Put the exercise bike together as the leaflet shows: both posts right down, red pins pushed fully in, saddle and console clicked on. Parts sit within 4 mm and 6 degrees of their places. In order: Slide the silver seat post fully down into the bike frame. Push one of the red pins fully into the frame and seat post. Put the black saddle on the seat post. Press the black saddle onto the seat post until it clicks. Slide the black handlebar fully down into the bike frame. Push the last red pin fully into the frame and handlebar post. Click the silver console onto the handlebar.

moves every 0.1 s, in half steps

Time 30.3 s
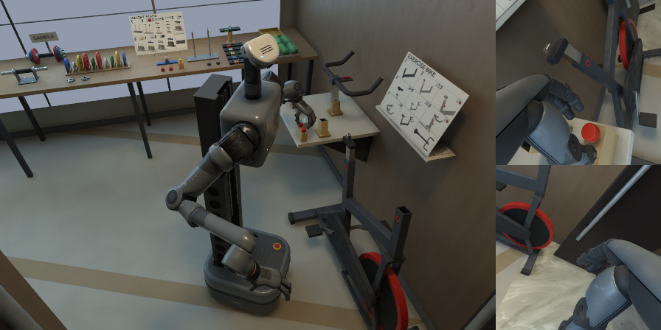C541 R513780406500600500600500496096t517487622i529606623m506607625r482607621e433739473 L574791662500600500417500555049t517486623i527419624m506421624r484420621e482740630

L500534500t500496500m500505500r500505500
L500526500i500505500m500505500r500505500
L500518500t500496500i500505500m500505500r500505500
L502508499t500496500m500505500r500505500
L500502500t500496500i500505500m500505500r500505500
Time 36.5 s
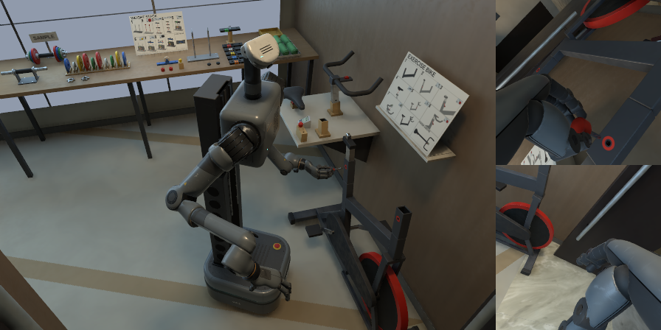C541 R513781406500600500600500496096t517487622i529606623m506607625r482607621e433738473 L604825602598499521479492597019t517469623i525434625m506433624r486439621e494753619

L508500507
L509502509
L511502508
L510502506502502499500
L508502507
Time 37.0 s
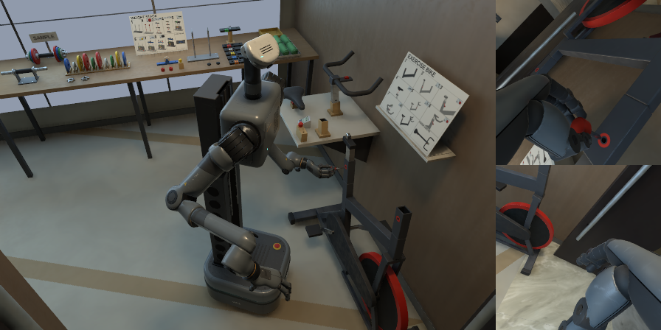C541 R513781406500600500600500496096t517487622i529606623m506607625r482607621e433738473 L607825604598498520480491598019t517469623i525434625m506433624r486439621e497754621

L508502507
L508500507
L509500504500502500500
L509498500
L510498497
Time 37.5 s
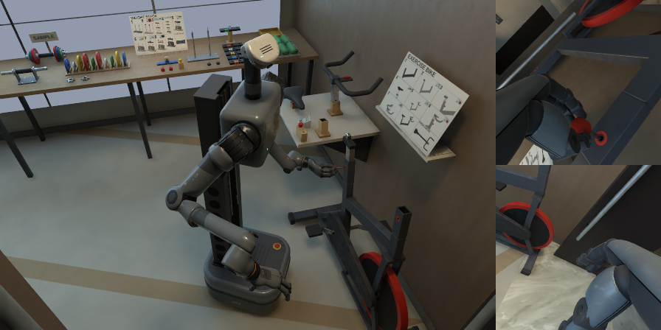C541 R513780406500600500600500496096t517487622i529606623m506607625r482607621e433738473 L609825605598498519481491598019t517469623i525434625m506433624r486439621e499754622

L511498499
L511500503
L511500503
L513500502
L513500502
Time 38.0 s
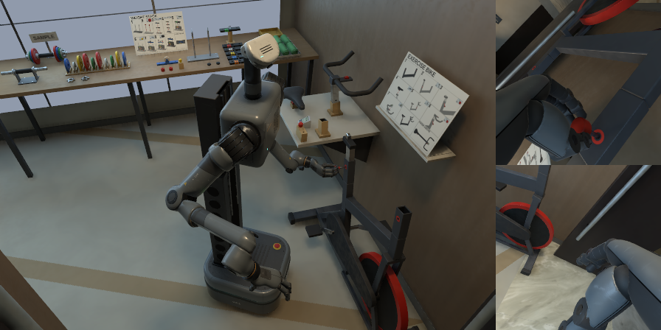C541 R513780406500600500600500496096t517487622i529606623m506607625r482607621e433738473 L612825606598498519481491598019t517469623i525434625m506433624r486439621e502755622

L511500503
L510500502t502482494m500506498
L510500502
L511500503
L513500502
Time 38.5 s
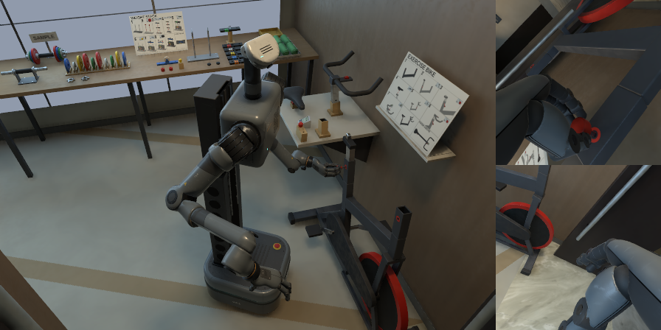C541 R513780406500600500600500496096t517487622i529606623m506607625r482607621e433738473 L615825607598498519481491598019t517469623i525434625m506433624r486439621e504755622

L512500501e511500508
L510500502
L510498502
L511498503
L513500502
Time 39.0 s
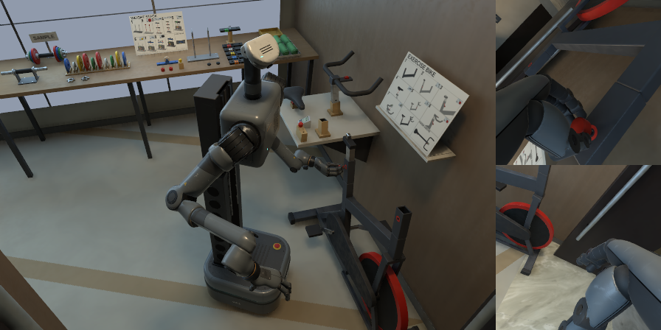C541 R513780406500600500600500496096t517487622i529606623m506607625r482607621e433739473 L618825607598498519481491598019t517469623i525434625m506433624r486439621e506756623

L513500502
L511500503
L510500502
L510500502
L512500501
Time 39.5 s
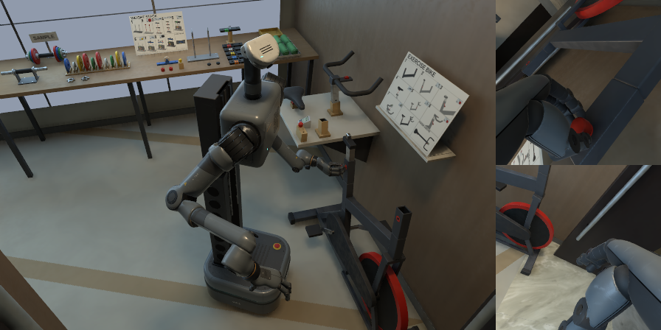C541 R513780406500600500600500496096t517487622i529606623m506607625r482607621e433739473 L621825608598498519481491598019t517469623i525434625m506433624r486439621e509756623

L513498502
L513498502
L518498504
L503502501
L500500500
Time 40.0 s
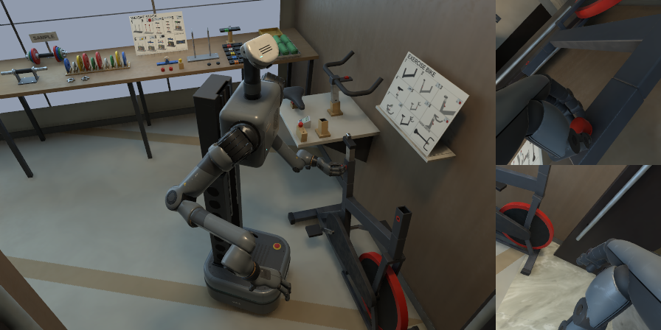C541 R513781406500600500600500496096t517487622i529606623m506607625r482607621e433739473 L621825608598498519481491598019t517469623i525434624m506433624r486439621e510756623

hold
hold
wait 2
Lt502483495i499512497
L503498501t501492498i500506499m500503499
L505498502t500501500i500499500m500499500
